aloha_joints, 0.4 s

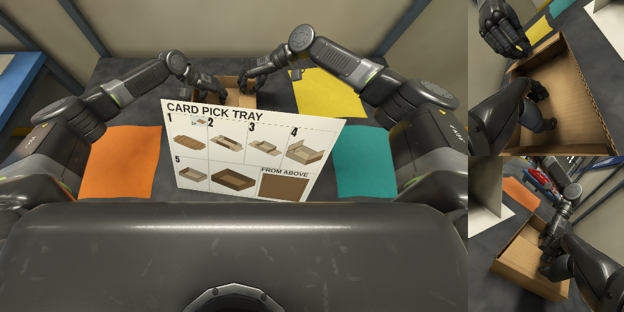R joints 70 31 -76 72 113 -58 -62, 522 -53 93, 1 20 -98, 3 98 20, 10, tips 15 34 124, 21 59 125, 4 59 125, -12 59 121, -27 61 109. L joints 62 29 -72 72 91 -56 -46, 529 83 17, 1 0 -100, -23 97 0, 49, tips 15 -15 124, 21 -79 125, 4 -79 125, -12 -80 122, -28 -82 109. Torso joints 327. Base. Head 0 66. Camera 58 0 574, 39 0 -92, 0 -100 0
[1.080, 0.511, -1.258, 1.255, 1.583, -0.979, -0.802, 0.52, 0.015, -0.015, 0.124, 0.021, -0.079, 0.125, 0.004, -0.079, 0.125, -0.012, -0.080, 0.122, -0.028, -0.082, 0.109, 1.217, 0.536, -1.329, 1.263, 1.977, -1.005, -1.075, 0.10, 0.015, 0.034, 0.124, 0.021, 0.059, 0.125, 0.004, 0.059, 0.125, -0.012, 0.059, 0.121, -0.027, 0.061, 0.109, 0.327, 0.000, 0.000, 0.000, 0.001, 1.152]

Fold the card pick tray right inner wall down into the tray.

[1.061, 0.504, -1.263, 1.234, 1.585, -0.971, -0.828, 0.48, 0.014, -0.018, 0.124, 0.021, -0.078, 0.125, 0.005, -0.081, 0.126, -0.012, -0.080, 0.122, -0.027, -0.083, 0.109, 1.361, 0.433, -1.503, 1.243, 1.805, -1.064, -0.855, 0.09, 0.015, 0.035, 0.124, 0.021, 0.059, 0.125, 0.004, 0.059, 0.126, -0.012, 0.059, 0.121, -0.027, 0.061, 0.109, 0.327, 0.000, 0.000, 0.000, 0.001, 1.151]
